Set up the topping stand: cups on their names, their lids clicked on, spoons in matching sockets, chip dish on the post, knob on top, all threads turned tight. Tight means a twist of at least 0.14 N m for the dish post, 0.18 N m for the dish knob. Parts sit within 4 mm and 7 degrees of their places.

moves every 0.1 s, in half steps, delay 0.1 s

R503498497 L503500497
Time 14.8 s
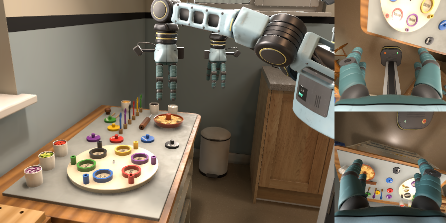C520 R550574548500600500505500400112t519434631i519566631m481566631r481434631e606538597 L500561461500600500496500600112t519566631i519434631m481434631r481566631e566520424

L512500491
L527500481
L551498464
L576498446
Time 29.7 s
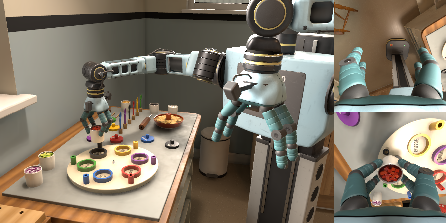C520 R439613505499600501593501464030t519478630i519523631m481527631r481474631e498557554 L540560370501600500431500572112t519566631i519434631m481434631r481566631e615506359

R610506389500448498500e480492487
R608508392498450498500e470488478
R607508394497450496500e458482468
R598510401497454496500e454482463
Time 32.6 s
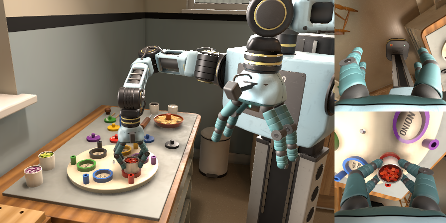C520 R473625469500600499598500521031t519477631i519524631m481527631r481473631e485552543 L540560370500600500431500572112t519566631i519434631m481434631r481566631e615506359

R504496499t500488500i500511500m500510500r500490500
R504482499t500482500i500517500m500516500r500485500
R502460502t500487500i500513500m500510500r500490500
R502438502m500505500r500495500
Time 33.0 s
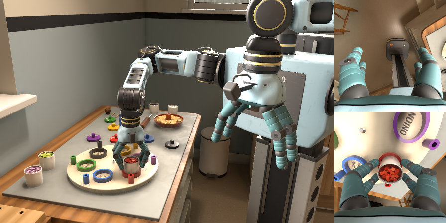C520 R473625469500600499598500522051t519466631i519533631m481535631r481465631e485552543 L540561370500600500431500572112t519566631i519434631m481434631r481566631e615506359

R482430499498508498500i500502500
R444436493494518499500
R405454489489528498500
R378474485488532498500
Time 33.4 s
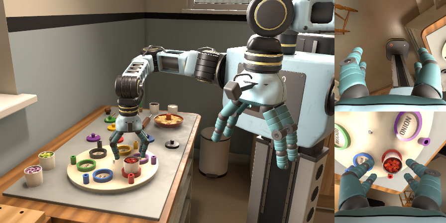C520 R470615469500600498598500518065t519460631i519540631m481541631r481460631e487552544 L540560370500600500431500572112t519566631i519434631m481434631r481566631e615506359

R364492483486536500500
R359502482486538502500
R355508483485538505500e466482451
R355510483485538505500e465480443
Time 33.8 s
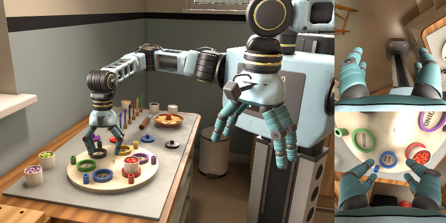C520 R449612466501600491600499499065t519460631i519540631m481541631r481460631e482550540 L540561370500600500431500572112t519566631i519434631m481434631r481566631e615506359

R356510485485538505500e462478437
R356510485487538506500
R358510484487538508500
R360512484487538508500
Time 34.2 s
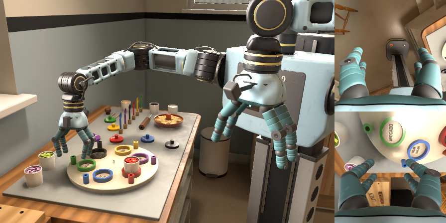C520 R425614463498598483598498478065t519460631i519540631m481541631r481460631e476547530 L540561370500600500431500572112t519566631i519434631m481434631r481566631e615506359

R372512484487534508500
R388514485489530508500
R415516489491524508500
R442518491495518507500
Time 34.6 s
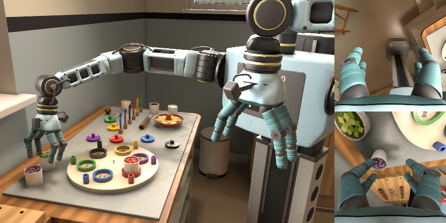C520 R404616460492597477592498460065t519460631i519540631m481541631r481460631e470547516 L539561370500600500431500572112t519566631i519434631m481434631r481566631e616506359

R469518495
R486512498
R496506501
hold
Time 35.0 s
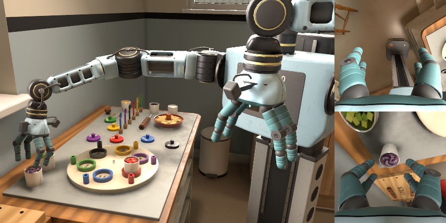C520 R396619459488596476588499453065t519460631i519540631m481541631r481460631e469550508 L540560370500600500431500572112t519566631i519434631m481434631r481566631e616506359

hold
hold
R504498499
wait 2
R504512501t500505500i500495500m500495500r500505500
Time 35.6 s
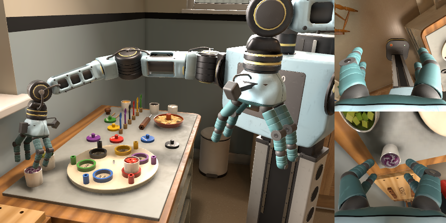C520 R395620459487596476588500453065t519460631i519540631m481541631r481460631e469550508 L540561370500600500431500572112t519566631i519434631m481434631r481566631e616506359

R507526503498500502500
R507542503t500505500i500495500m500495500r500505500
R505548503t500505500i500495500m500495500r500505500
R504544501t500505500i500495500m500495500r500505500
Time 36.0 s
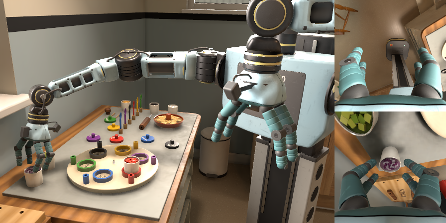C520 R396625460486596475588500453055t519464631i519536631m481536631r481464631e469551508 L540560370500600500431500572112t519566631i519434631m481434631r481566631e616506359

R504534499t500505500i500495500m500495500r500505500
R502520500t500505500i500495500m500495500r500505500
Rt500505500i500495500m500495500r500505500
Rt500504500i500495500m500495500r500505500
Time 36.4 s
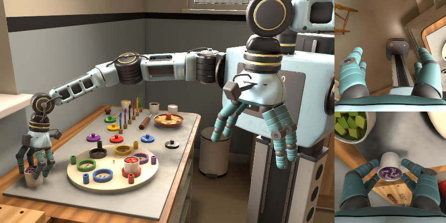C520 R396630460486596475588500453044t519470631i519530631m481531631r481469631e469554507 L540561370500600500431500572112t519566631i519434631m481434631r481566631e616506359

Rt500504500i500495500m500495500r500505500
Rt500504500i500495500m500495500r500505500
Rt500501500i500499500m500500499r500500499
Rt500503499i500493498m500493498r500507498
Rt500507498i500487496m500487496r500513496
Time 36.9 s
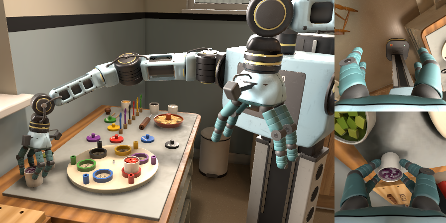C520 R396631460486596475588500453037t519474631i519527632m481528631r481472631e469554507 L540560370500600500431500572112t519566631i519434631m481434631r481566631e616506359

R504490499t500509497i500485495m500484496r500516496
R504478501500498500500t500506498i500489497m500489497r500512497
R507458503500492500500m500490498
R511436508500484500500t499506499
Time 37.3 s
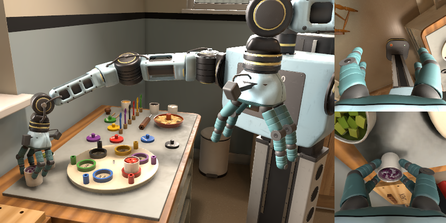C520 R396630460486596475588500453034t519475630i519525631m481526630r481474631e469554507 L539561370500600500431500572112t519566631i519434631m481434631r481566631e616506359

R528422524500472500500
R548418547500464500500t499507499i500488497m500488497r500514497
R570430572500456500500t500508498i500486496m500486496r500515496
R590450591500450500500t500510498i500484496m500484496r500517496
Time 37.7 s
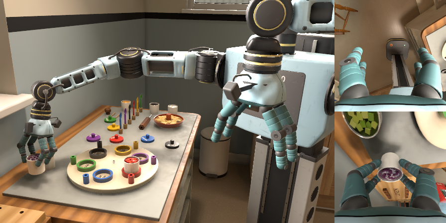C520 R399619463489596474594501465034t519475630i519525631m481526630r481474631e470549515 L539561370500600500431500572112t519566631i519434631m481434631r481566631e616506359

R603472599500448498500
R611490600500448498500
R620500594502448498500
R627504585502446498500
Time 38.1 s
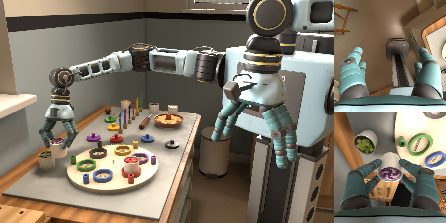C520 R414613478497596472600501492034t519476630i519525631m481526630r481474631e479549535 L540560371500600500431500572112t519566631i519434631m481434631r481566631e616506359

R635504572502446498500e589532587
R643504556500446498500e589532577
R648506537500446498500e589536565
R651506520500446498500
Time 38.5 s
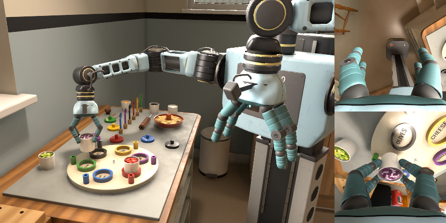C520 R434614490505596473598501521034t519476631i519525631m481526631r481474631e494554551 L540561370500600500431500572112t519566631i519434631m481434631r481566631e615507359

R651506506500448498500
R650508498502448498500
R639508496502452498500
R623510495500458498500e554510520
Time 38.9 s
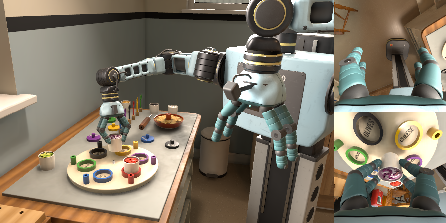C520 R458615493512596476588501548034t519476631i519525631m481526631r481474631e507558559 L540561370501600500431500572112t519566631i519434631m481434631r481566631e615506359

R596510495500468498500
R568514497500478498500
R542514499500486498500
R522512498
